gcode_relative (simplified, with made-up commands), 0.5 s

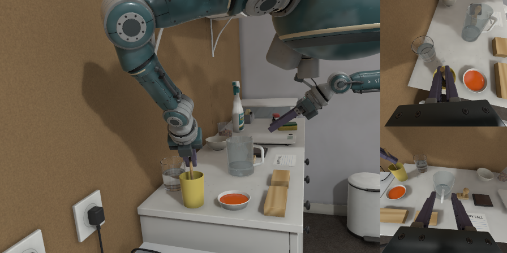R 308 -62 165, 58 58 -57, 71 -71 0, 40. L 279 246 120, 58 -33 -75, -50 -87 0, 7. Camera -457 563 393, 90 -39 -21, -42 -91 -8

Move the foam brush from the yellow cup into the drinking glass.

T2 G91 G1 X0.9 Y0.8 Z61.6 A0.0 B0.0 C0.0 S0.0
